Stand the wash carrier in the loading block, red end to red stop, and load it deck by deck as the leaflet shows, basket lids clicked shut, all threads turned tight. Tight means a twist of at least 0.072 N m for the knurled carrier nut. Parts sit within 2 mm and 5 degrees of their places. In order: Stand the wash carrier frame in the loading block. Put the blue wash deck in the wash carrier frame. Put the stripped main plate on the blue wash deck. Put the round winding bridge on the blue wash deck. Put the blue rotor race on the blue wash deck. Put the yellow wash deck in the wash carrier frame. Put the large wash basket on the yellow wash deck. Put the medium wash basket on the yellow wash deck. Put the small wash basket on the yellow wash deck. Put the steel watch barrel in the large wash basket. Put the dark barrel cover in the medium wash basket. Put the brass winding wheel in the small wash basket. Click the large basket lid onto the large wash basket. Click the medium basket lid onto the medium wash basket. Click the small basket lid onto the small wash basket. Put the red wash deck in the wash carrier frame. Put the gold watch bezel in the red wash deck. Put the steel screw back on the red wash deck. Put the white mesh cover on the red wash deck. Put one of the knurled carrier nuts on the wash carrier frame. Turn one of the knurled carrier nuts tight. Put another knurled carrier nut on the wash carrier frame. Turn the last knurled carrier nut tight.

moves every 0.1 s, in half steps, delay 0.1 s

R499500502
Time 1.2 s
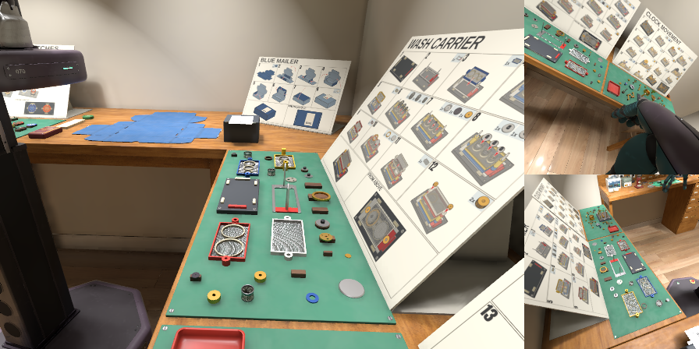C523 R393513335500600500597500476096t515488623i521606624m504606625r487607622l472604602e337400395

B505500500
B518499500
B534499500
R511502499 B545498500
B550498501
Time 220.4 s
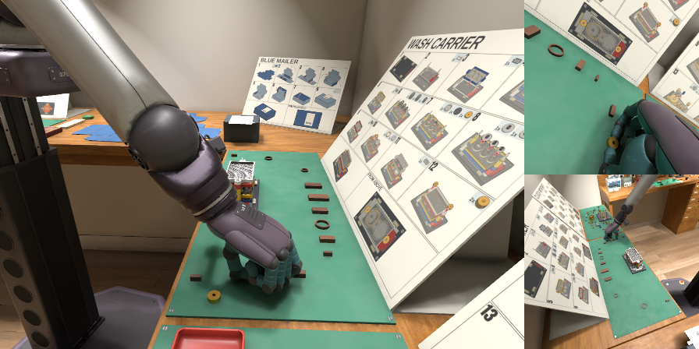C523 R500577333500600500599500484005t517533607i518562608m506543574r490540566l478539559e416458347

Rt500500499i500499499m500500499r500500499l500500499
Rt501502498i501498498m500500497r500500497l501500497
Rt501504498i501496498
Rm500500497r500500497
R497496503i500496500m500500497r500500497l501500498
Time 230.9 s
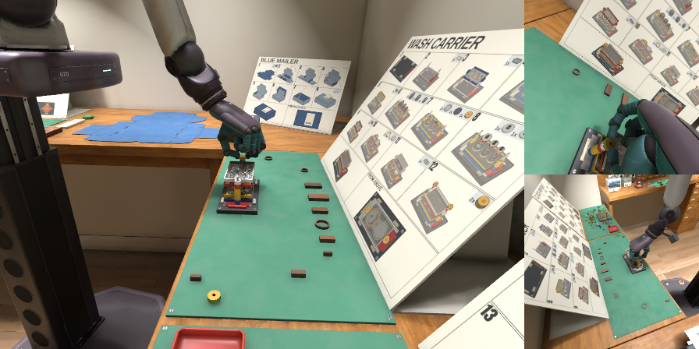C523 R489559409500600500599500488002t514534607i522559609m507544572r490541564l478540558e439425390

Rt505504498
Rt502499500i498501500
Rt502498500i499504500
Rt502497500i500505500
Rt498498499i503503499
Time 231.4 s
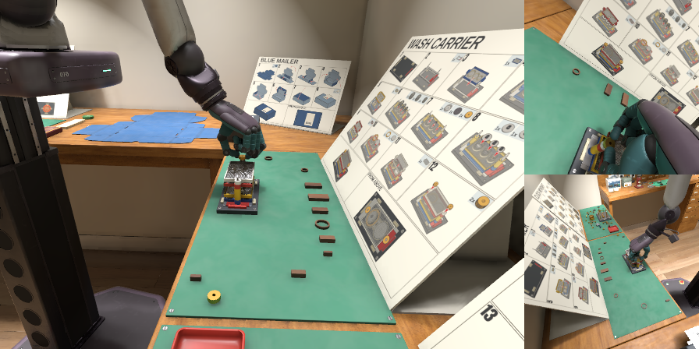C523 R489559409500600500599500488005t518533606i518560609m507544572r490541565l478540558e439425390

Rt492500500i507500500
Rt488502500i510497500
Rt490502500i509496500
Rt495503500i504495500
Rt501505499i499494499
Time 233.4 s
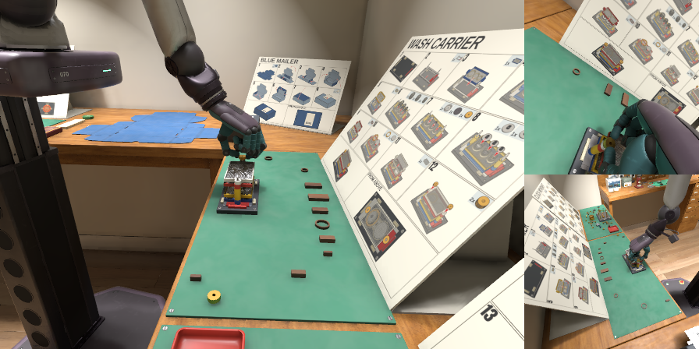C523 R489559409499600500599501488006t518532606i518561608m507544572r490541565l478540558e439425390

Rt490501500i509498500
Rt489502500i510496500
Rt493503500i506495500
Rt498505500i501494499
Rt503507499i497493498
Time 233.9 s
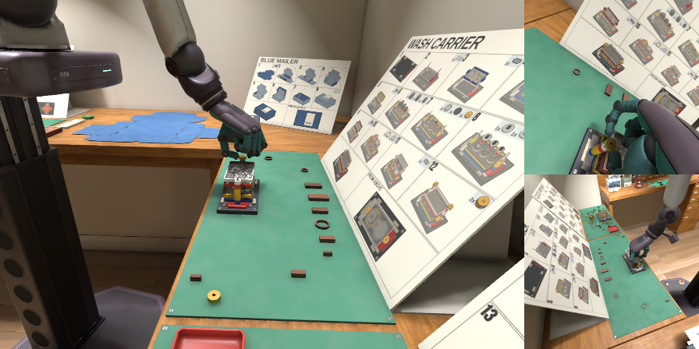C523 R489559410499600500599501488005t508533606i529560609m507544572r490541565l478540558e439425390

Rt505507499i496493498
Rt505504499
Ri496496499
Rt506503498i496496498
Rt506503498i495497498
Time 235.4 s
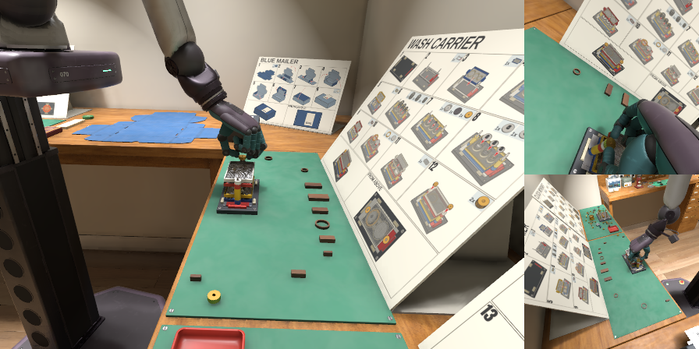C523 R489559410499600500599501488007t520531606i518562609m507544572r490541565l478540558e439425390

Rt488502500i510497500
Rt491503500i508495500
Rt496504500i503495499
Rt501506499i498493498
Rt505507499i496493498
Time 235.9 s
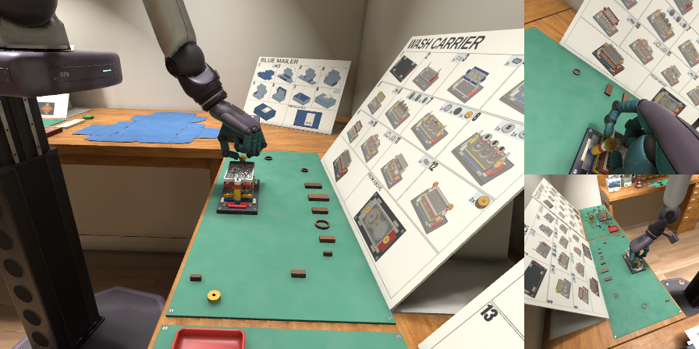C523 R489559410499600500599501488003t507533606i529559609m507544572r490541565l478540558e439425390

Rt505505499
Rt505504499i496496498
Rt505503499i496496498
Rt506503498i496496497
Rt507503498i496496497
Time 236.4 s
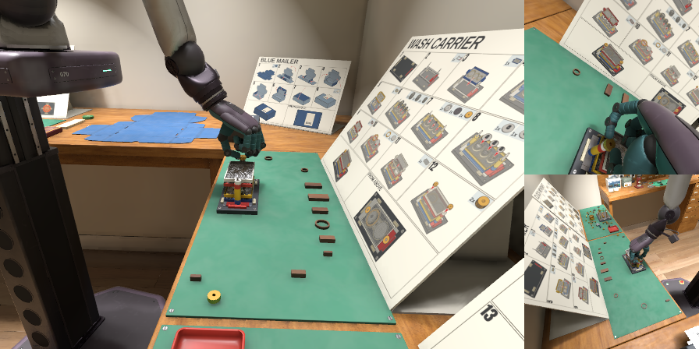C523 R489559409500600500599500488000t510535607i526557609m507544572r490541565l478540558e439425390

Ri495496497
Rt506504497i495496497
Rt506504497i496495497
hold
Rt503499500i499500500
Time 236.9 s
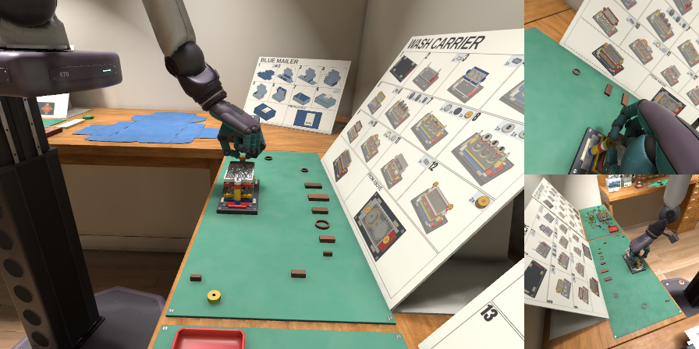C523 R489559409499600500599501488003t516534607i519559609m507544572r490541565l478540558e439425390

Rt502498500i499503500
Rt502497500i500505500
Rt499498500i502504500
Rt494499500i507501500
Rt489501500i510497500
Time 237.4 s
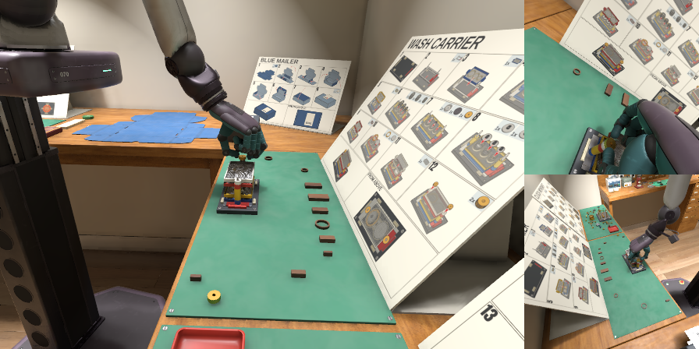C523 R489559410499600500599501488008t519531606i518563609m507544572r490541565l478540558e439425390

Rt489502500i509496500
Rt493503499i504495499
Rt500505499i500494498
Rt504507499i496493498
Rt505507499i496493498
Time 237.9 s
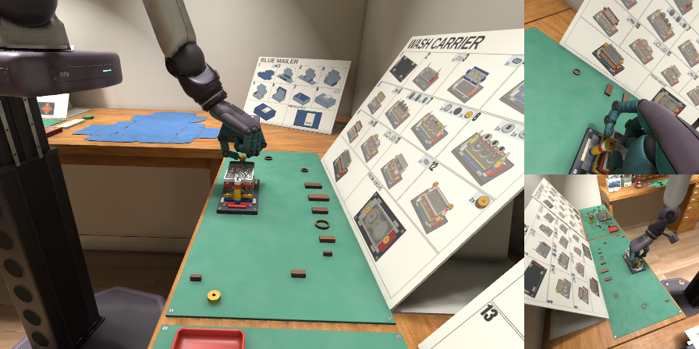C523 R489559409499600500599501488002t507534606i528558608m507544572r490541565l478540558e439425390

Rt505504499i497496499
Ri497496498
Rt506503498i496497498
Rt506503498i495497498
Rt506503498
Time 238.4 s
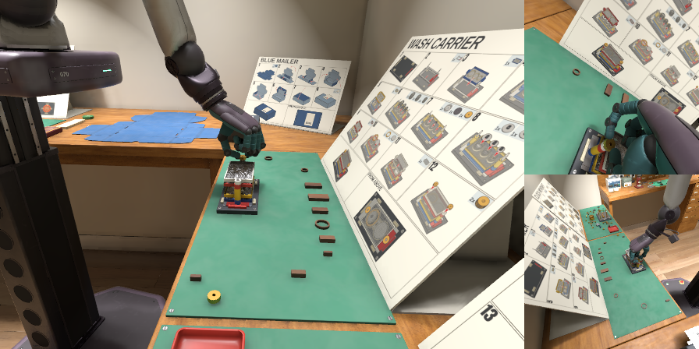C523 R489559409500600500599500488001t510535607i526557609m507544572r490541565l478540558e439425390

Rt507504497i496496497
Rt507504497i497495497
Ri497495497
Rt505505498
Rt503499499i499502499
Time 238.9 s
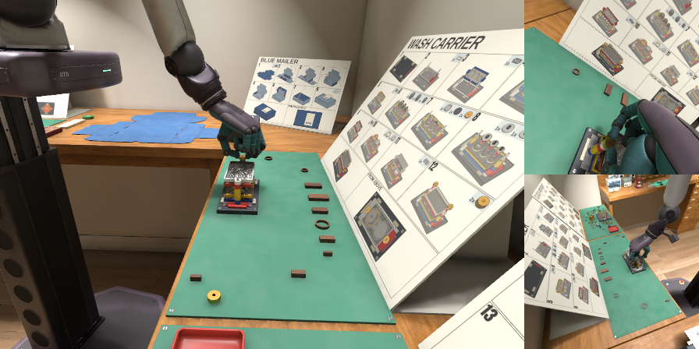C523 R489559409500600500599500487003t517533607i519559609m507544572r490541565l478540558e439425390

Rt502497499i499504499
Rt500497499i500504500
Rt496498500i504502500
Rt491501500i509499500
Rt489502500i511497500
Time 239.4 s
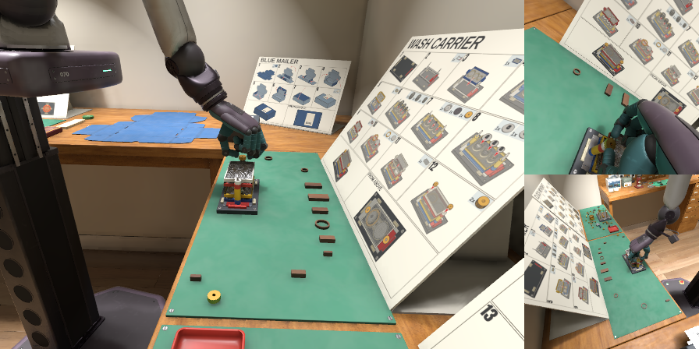C523 R489559410499600500599501488008t518530606i519563608m507544572r490541565l478540558e439425390

Rt491503500i507496500
Rt497504500i502495500
Rt502507500i497493499
Rt505508499i495492498
Rt505505499i496495498
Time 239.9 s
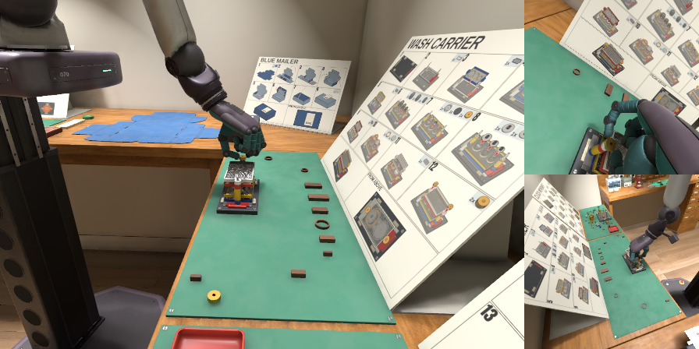C523 R489559409499600500599501488001t508535606i528557608m507544572r490541565l478540558e439425390

hold
Rt506503498i497496498
Rt506503498i496496498
Rt507503498i495497498
Rt507504497
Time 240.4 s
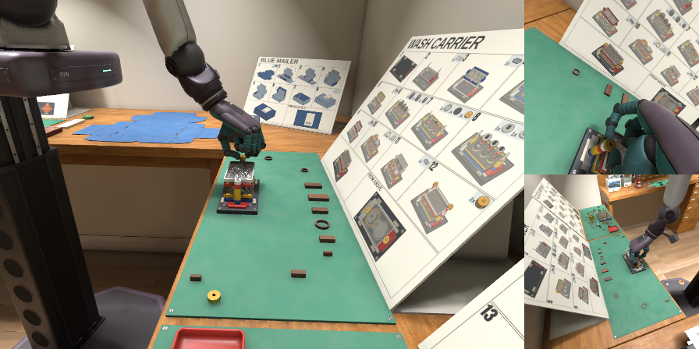C523 R490559409500600500599500488001t510535607i525557609m507544572r490541565l478540558e439425390

Rt508504497i496496497
Ri497495497
Rt505505497
Rt503499499i499500499
Rt502498499i499504499
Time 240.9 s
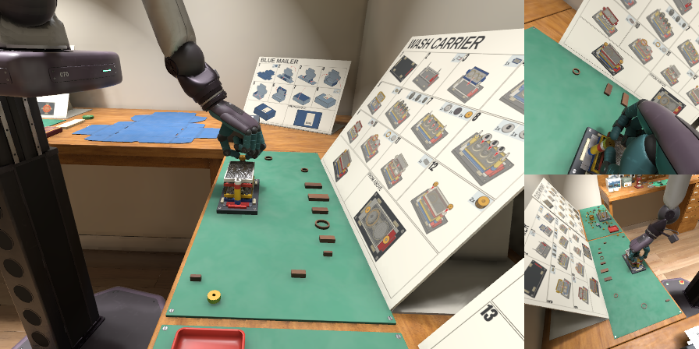C523 R489559409500600500599500488003t518533607i518559609m507544572r490541565l478540558e439425389

Rt501497500i500505500
Rt498498500i503503500
Rt492500500i507500500
Rt489502500i510497500
Rt489502500i508496500
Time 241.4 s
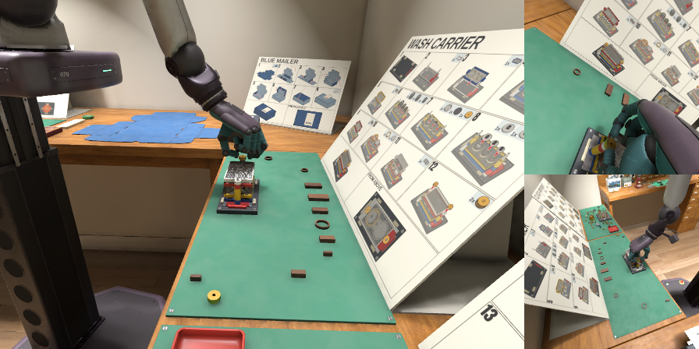C523 R489559410499600500599501488008t517531606i521563608m507544572r490541565l478540558e439425390

Rt495503500i504495500
Rt500505499i499494499
Rt504507499i496493498
Rt506506499i496494498
hold
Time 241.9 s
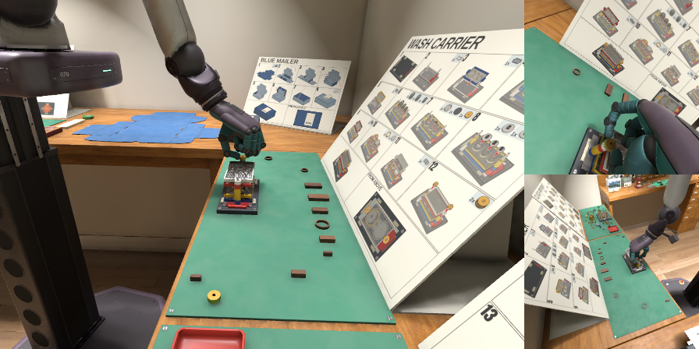C523 R489559410500600500599501488000t508536606i527556608m507544572r490541565l478540558e439425390

Ri497496498
Rt506503498i496496497
Rt506503498i495496497
Rt507503498i495496497
Rt507504498i496496497
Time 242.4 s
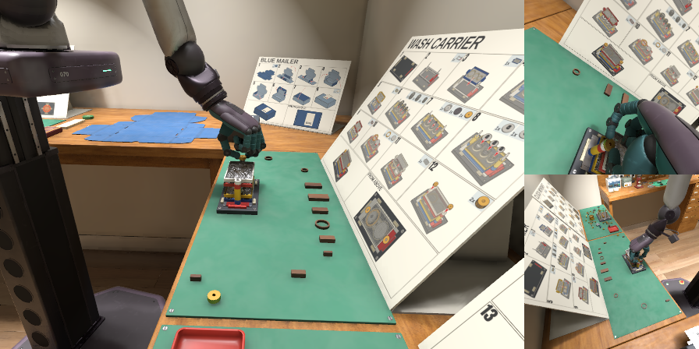C523 R489559409500600500599500488002t512534607i525558609m507544572r490541565l478540558e439425390

Rt506504497i496495497
Rt505504498
Rt503499499i498500499
Rt502498499i499503499
Rt502497500i499505500
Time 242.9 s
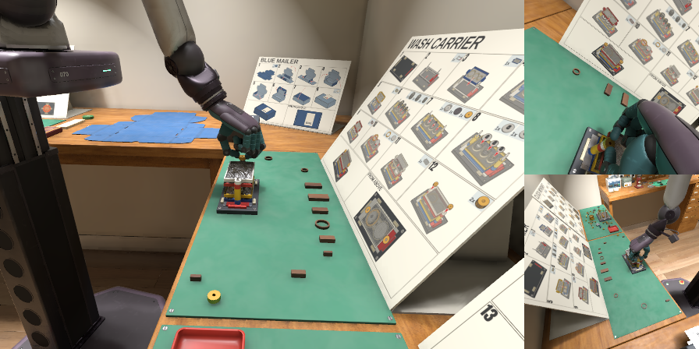C523 R489559409500600500599500488003t517533607i518559609m507544572r490541565l478540558e439425390

Rt500498500i501504500
Rt495499500i506502500
Rt490501500i510498500
Rt488502500i510496500
Rt492503500i505495500
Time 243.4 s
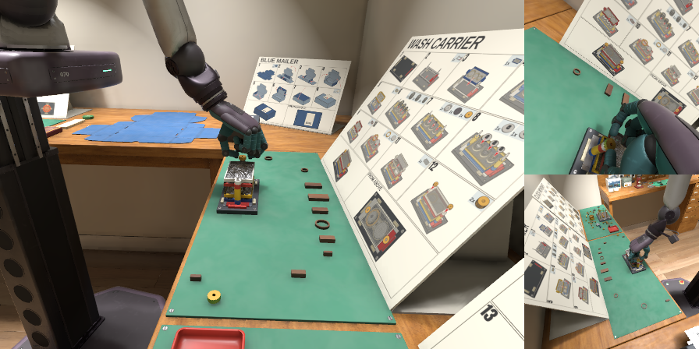C523 R489559410499600500599501488008t514531606i523563609m507544572r490541565l478540558e439425390

Rt499505500i501494499
Rt504507499i497493498
Rt505507499i496493498
Rt504504499
Rt505503499
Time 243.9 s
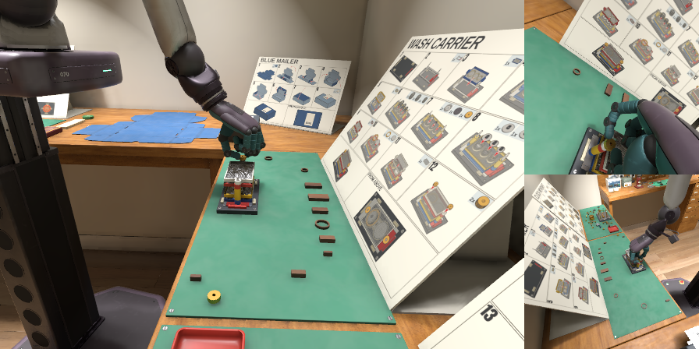C523 R489559409500600500599500488000t509536606i527556608m507544572r490541565l478540558e439425390

Rt506503498i496497498
Rt506503498i495497498
Rt507503498i495497498
Rt507504497i496496497
Rt507504497i496496497
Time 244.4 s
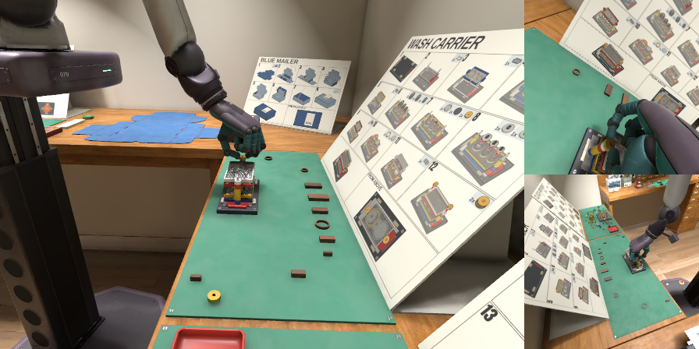C523 R489559409500600500599500488002t512534607i523558609m507544572r490541565l478540558e439425390

Rt506504497
hold
Rt503499499i499501499
Rt502498499i499504499
Rt501497500i500504500
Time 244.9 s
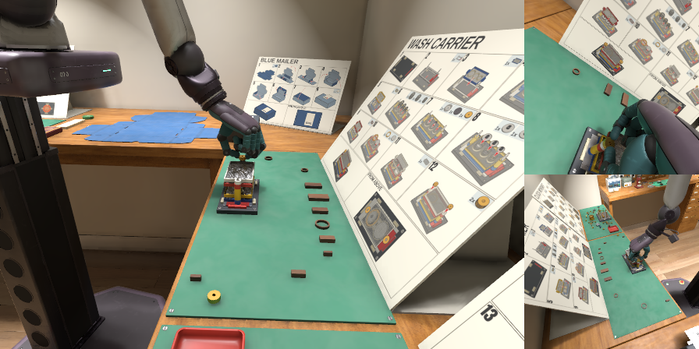C523 R489559409500600500599500488004t518533607i518560609m507544572r490541565l478540558e439425389

R499500502t497498500i503503500
Rt492500500i508500500
Rt488502500i510497500
Rt491503500i508495500
Rt496504500i503495500
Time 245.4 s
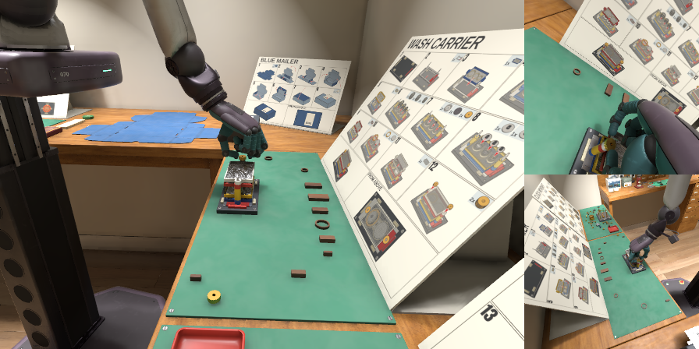C523 R489559410499600500599501488007t512531606i525563608m507544572r490541565l478540558e439425390

Rt502506499i498493499
Rt505507499i496493498
Rt505505499i496494498
Rt505504499
Rt505503498i496496498
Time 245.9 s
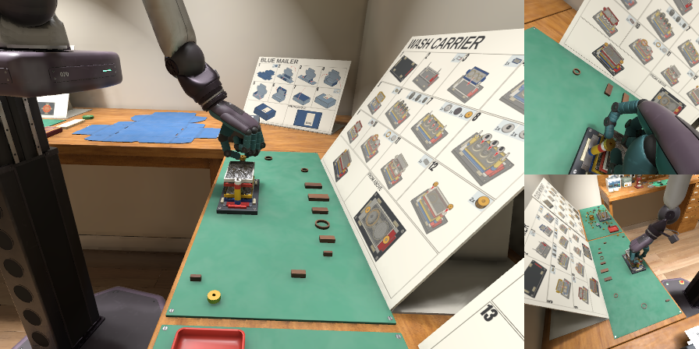C523 R489559409500600500599500488000t509536607i527556608m507544572r490541565l478540558e439425390

Rt506503498i496497498
Rt507503498i495497498
Rt507504498i495497498
Rt508504497
Ri497495497
